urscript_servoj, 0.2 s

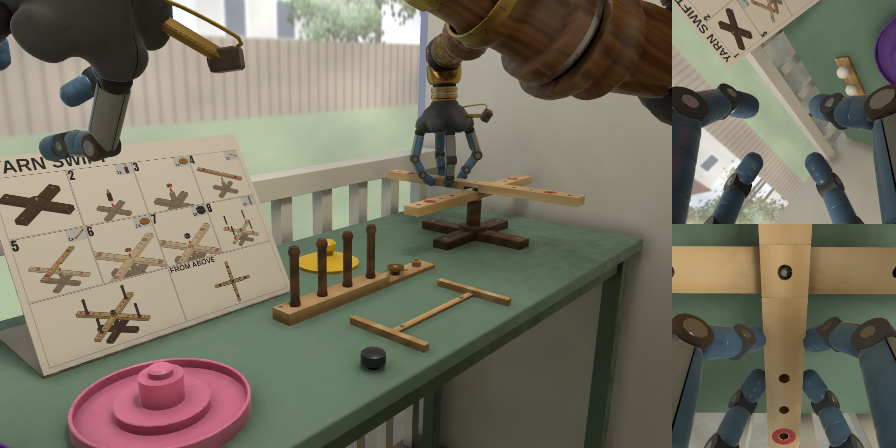R joints -1 41 65 63 -39 -87 -93, 636 -586 128, -7 1 -100, 77 64 -4, 48, tips 0 -35 177, 34 2 177, 2 33 177, -32 -3 177. L joints 71 -24 -21 138 35 -80 -42, 504 419 357, 81 0 -58, -57 -14 -81, 70, tips 0 45 179, 45 0 179, 0 -45 179, -45 0 179. Torso joints 632. Base. Camera -20 666 382, 60 -76 -25, -79 -62 0
servoj([-0.0125, 0.7183, 1.1341, 1.1013, -0.6851, -1.5244, -1.6226]) # right
rq_move(192) # right
set_thumb([0.000, -0.035, 0.177]) # right
set_index([0.034, 0.002, 0.177]) # right
set_middle([0.002, 0.033, 0.177]) # right
set_ring([-0.032, -0.003, 0.177]) # right
servoj([1.2462, -0.4175, -0.3579, 2.4033, 0.6034, -1.4024, -0.7292]) # left
rq_move(164) # left
set_thumb([0.000, 0.045, 0.179]) # left
set_index([0.045, 0.000, 0.179]) # left
set_middle([0.000, -0.045, 0.179]) # left
set_ring([-0.045, 0.000, 0.179]) # left
set_torso([0.632])
set_base([0.000, 0.000, 0.0000])

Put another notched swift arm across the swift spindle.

servoj([-0.0039, 0.7183, 1.1303, 1.0845, -0.6873, -1.5151, -1.6170]) # right
rq_move(212) # right
set_thumb([0.001, -0.026, 0.174]) # right
set_index([0.022, -0.008, 0.172]) # right
set_middle([-0.008, 0.022, 0.172]) # right
set_ring([-0.022, 0.008, 0.173]) # right
set_index([0.044, 0.000, 0.179]) # left
set_base([0.000, 0.000, 0.0001])
